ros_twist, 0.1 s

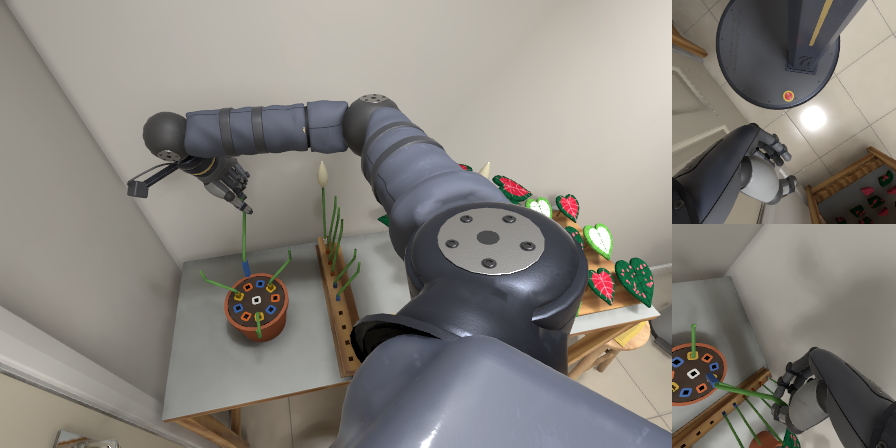R 524 -355 1147, -54 -21 -82, 78 -49 -39, 0, tips 13 25 124, 21 42 117, 5 35 96, -9 33 67, -20 34 63. L -96 308 594, -61 52 -59, -40 44 80, 21, tips 15 -29 124, 21 -64 125, 4 -65 125, -12 -65 122, -28 -67 109. Base. Head -56 49. Camera 94 -65 1636, 37 -55 -75, -83 -56 0

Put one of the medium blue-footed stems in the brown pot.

right_twist: {linear: {x: 0.010, y: -0.018, z: -0.075}, angular: {x: -0.05, y: 0.07, z: 0.06}}
right_gripper: {position: 0.000}
right_thumb: {thumb_x: 0.000, thumb_y: 0.000, thumb_z: 0.000}
right_index: {index_x: 0.000, index_y: 0.000, index_z: 0.000}
right_middle: {middle_x: 0.000, middle_y: 0.000, middle_z: 0.000}
right_ring: {ring_x: 0.000, ring_y: 0.000, ring_z: 0.000}
right_little: {little_x: 0.000, little_y: 0.000, little_z: 0.000}
left_twist: {linear: {x: 0.000, y: 0.000, z: 0.000}, angular: {x: 0.00, y: 0.00, z: 0.00}}
left_gripper: {position: 0.021}
left_thumb: {thumb_x: 0.000, thumb_y: 0.000, thumb_z: 0.000}
left_index: {index_x: 0.000, index_y: 0.000, index_z: 0.000}
left_middle: {middle_x: 0.000, middle_y: 0.000, middle_z: 0.000}
left_ring: {ring_x: 0.000, ring_y: 0.000, ring_z: 0.000}
left_little: {little_x: 0.000, little_y: 0.000, little_z: 0.000}
cmd_vel: {linear: {x: 0.000, y: 0.000}, angular: {z: 0.00}}
head: {pan: 0.00, tilt: 0.00}
